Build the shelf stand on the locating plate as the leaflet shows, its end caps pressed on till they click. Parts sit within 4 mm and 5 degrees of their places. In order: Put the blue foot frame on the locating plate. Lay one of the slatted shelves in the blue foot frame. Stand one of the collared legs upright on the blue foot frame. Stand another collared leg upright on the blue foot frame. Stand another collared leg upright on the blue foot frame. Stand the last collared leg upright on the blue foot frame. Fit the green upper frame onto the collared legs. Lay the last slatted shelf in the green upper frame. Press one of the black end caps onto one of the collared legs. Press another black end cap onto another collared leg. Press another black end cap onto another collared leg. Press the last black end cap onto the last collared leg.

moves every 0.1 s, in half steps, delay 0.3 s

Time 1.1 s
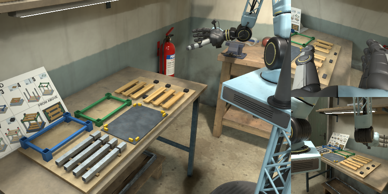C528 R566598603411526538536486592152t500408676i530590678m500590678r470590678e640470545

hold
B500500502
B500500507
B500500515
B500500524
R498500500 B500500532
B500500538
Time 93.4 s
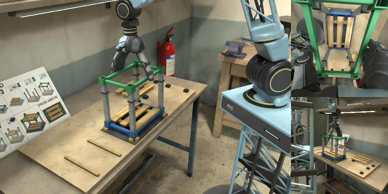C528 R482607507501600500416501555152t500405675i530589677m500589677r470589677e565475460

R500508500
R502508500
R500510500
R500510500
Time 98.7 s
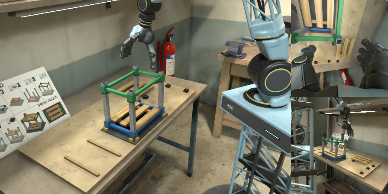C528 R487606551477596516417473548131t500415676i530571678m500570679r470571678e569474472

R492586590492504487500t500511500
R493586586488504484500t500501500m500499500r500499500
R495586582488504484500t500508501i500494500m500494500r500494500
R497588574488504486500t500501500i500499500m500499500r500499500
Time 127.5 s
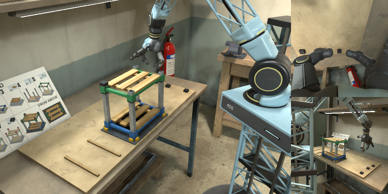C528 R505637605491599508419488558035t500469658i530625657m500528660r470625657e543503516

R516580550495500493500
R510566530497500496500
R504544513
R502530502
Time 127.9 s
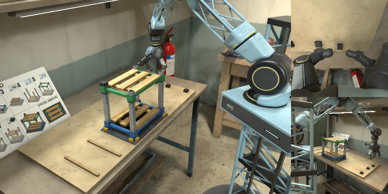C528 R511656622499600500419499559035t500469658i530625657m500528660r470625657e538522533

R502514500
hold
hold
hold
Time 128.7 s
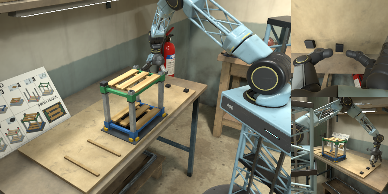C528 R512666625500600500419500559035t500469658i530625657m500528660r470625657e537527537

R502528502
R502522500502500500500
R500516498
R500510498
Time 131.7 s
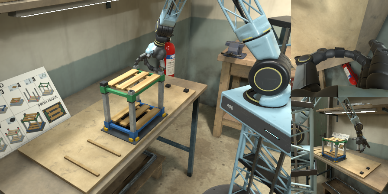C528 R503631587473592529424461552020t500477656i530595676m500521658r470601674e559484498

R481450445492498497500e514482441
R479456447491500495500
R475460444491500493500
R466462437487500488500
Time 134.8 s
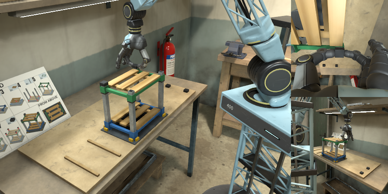C528 R483614543498600500417498556020t500477656i530595676m500521658r470601674e550483471

R500520498
R500522500
R500500500
hold
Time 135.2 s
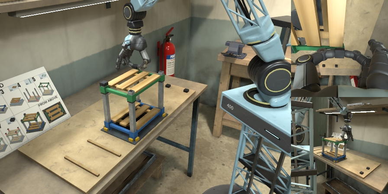C528 R483615543498600500417498556020t500478655i530595676m500521657r470601674e550483472

hold
hold
hold
hold
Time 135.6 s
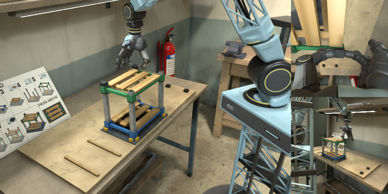C528 R483615543498600500417498556020t500478655i530595676m500521658r470601674e550483472

R500500498
R500498498
hold
R500498500
hold
R500498500
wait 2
Rt500507497m500487495r500503498
Rt500500499m500499500r500501500
Rt500499500m500499500
Rm500500499
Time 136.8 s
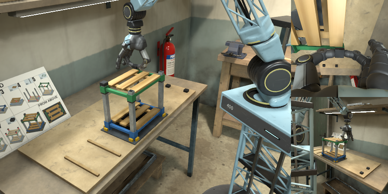C528 R483614543498600500417498556020t500477656i530595676m500521658r470601674e551483471

Rt500500499m500500499
Rt500499500i500502499m500501500
Rt500495501i500507497m500505500r500505497
Rt500494501i500518490m500506500r500513491
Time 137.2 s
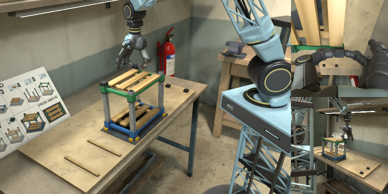C528 R483614543498600500417498556025t500475656i530595676m500523659r470602674e551483471

Rt500494501i500520488m500506501r500515489
Rt500497501i500518488m500502501r500510492
R500492500t500499501i500513490r500511491
R502482502i500509493r500509493
R513480512505500505500i500506495r500508494
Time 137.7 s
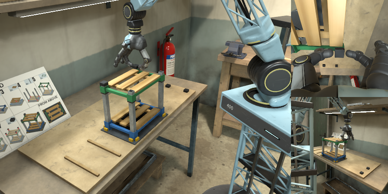C528 R483614543498600500417498556036t500469657i530614665m500529660r470615665e551483471

R531492528511500511500i500504497
R555506545518500518500
R570522565523500523500
R576532570525500523500
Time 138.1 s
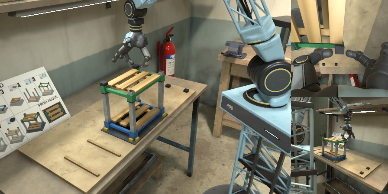C528 R486611545494600503417493555036t500469658i530624658m500528660r470624657e555480471

R570540569522500521500
R557542560518500514500r500501499
R546540552513500510500
R537540545509500505500
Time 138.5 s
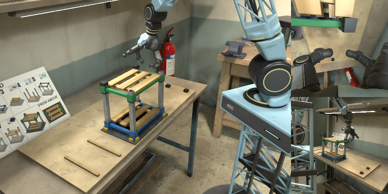C528 R500617560478596519420472553035t500469658i530625657m500528660r470624658e566476476

R533540545508502503500
R532544547r500502498
R532550550502500498500
R538560563497500492500
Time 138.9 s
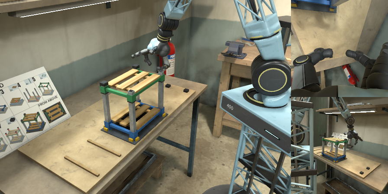C528 R508626570474593526422464550035t500469658i530625657m500528660r470623658e567477486

R544570578492500487500
R547572587484500482500
R551568591478500479500e448568594
R549564589477500479500e452576595
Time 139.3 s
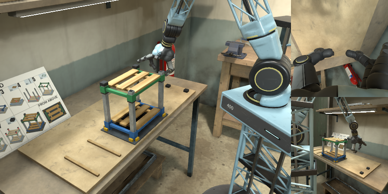C528 R516638583479595524420469551035t500469658i530625657m500528660r470623659e561484500

R548566585477500479500
R539564570478500481500
R526556548485500488500
R517546526493502493500
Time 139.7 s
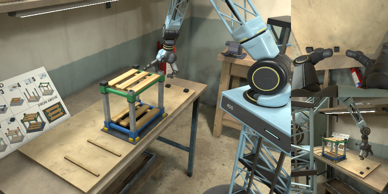C528 R526653602494600508416491554035t500469658i530625657m500528660r470623659e550500520

R509532509
R500522502500500500500
hold
hold
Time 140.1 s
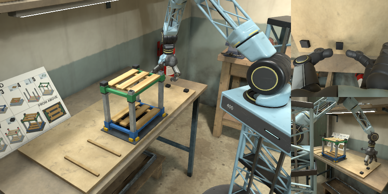C528 R530663609501600500417501555035t500469658i530625657m500528660r470623659e546511530

hold
R500500498
hold
hold
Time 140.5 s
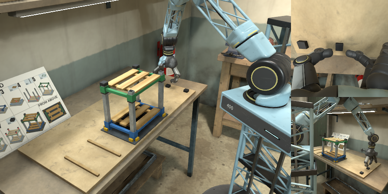C528 R530664609500600500416500555035t500469658i530625657m500528660r470623659e546512531

hold
R502514500
R502530502
R504540502
R504536502
R502528498502502500500
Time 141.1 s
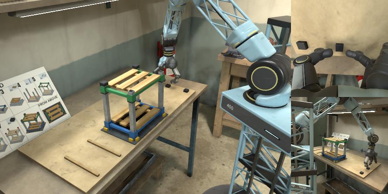C528 R530667609500600500416500555035t500469658i530625657m500528660r470623659e545513532

R500520500
R498510500500500500500
R500504500
hold
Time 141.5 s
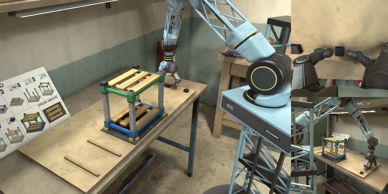C528 R531673609500600501417500556035t500469658i530625657m500528659r470623659e544517535

hold
Rt500503500m500497501r500502498
Rt500507500m500494501
Rt500510500m500491501
Rt500502499i500499501m500496499r500502498
Rt500507496i500495504m500488494r500499501
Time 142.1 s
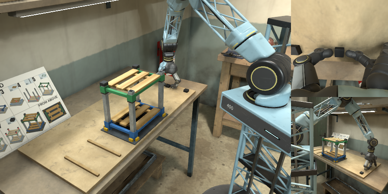C528 R531673609500600500417500555033t500470658i530625657m500527659r470623659e544517535

Rt500512493i500493506m500479488r500495504
R502496498t500514493i500493506m500478487r500492507
R502484498t500515493i500492506m500477488r500491507
R501468494500500500500i500492506r500492506
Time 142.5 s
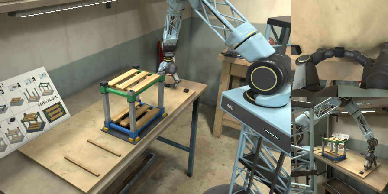C528 R531674609500600501417500555021t500476656i530622659m500520658r470622660e544517535

R497450492502500500500i500492506r500492506
R497436475505500505500i500492505r500492505e507448448
R494430451513500510500i500492505r500492505
R493428429519500512500i500492505r500496502
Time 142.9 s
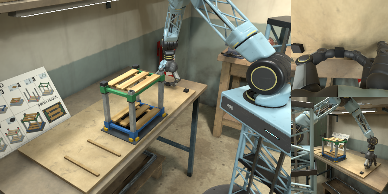C528 R531668608500600501417499555020t500477656i530613666m500520658r470612667e546512532

R495432417520500515500i500492505r500495503
R493438412518500514500i500492504r500495503
R489438410516500514500
R488434406516498514500
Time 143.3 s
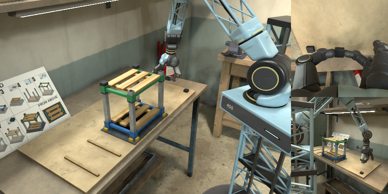C528 R529653595491599513418485554020t500477656i530604672m500521658r470605672e554495516

R492432404514498514500t500514494i500496502
R491434410509500511500
R492438422503500506500
R492450438
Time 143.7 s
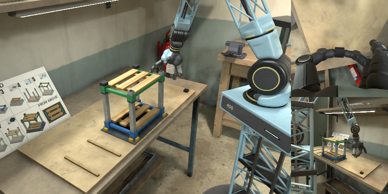C528 R527639576480595525420469551020t500477656i530598675m500521659r470601674e570479499

R494460453498498502500
R493466461
R493466463496500498500
R491466459494500497500
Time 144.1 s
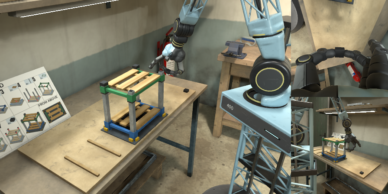C528 R526628562476593527421465550020t500477656i530595677m500521659r470601674e579472483

R489466458493500495500
R491466457493500495500t500513494m500478488
R485462448491500493500
R479454431485500488500
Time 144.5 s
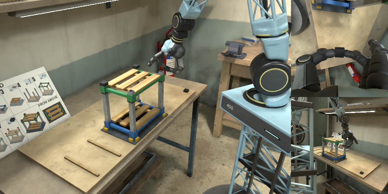C528 R524621554478595524420468551020t500477656i530595677m500521659r470601674e584470474

R472448420482500484500
R467448411478500479500
R465456411479500477500
R470470423480500479500
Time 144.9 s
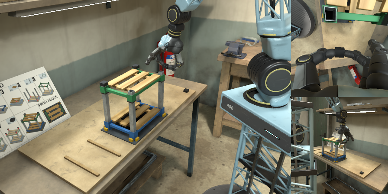C528 R521612540485598515418479553020t500477656i530595677m500521659r470601674e592467468

R477488445484500486500
R486502468489500491500
R492510485
R495508493
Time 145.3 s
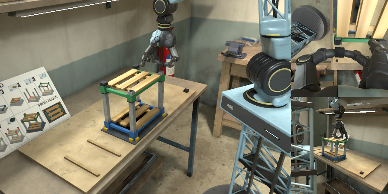C528 R515605524498600502417497555020t500477656i530595677m500521659r470601674e591468466

R500502498498500500500
R500500500
hold
Ri500512493r500510494
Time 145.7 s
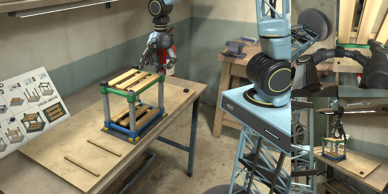C528 R514606522501600500416501555020t500477656i530595677m500521659r470601674e587468466

Ri500515492r500515490
Ri500515491r500514490
Ri500515490r500512491
Ri500514490r500513489
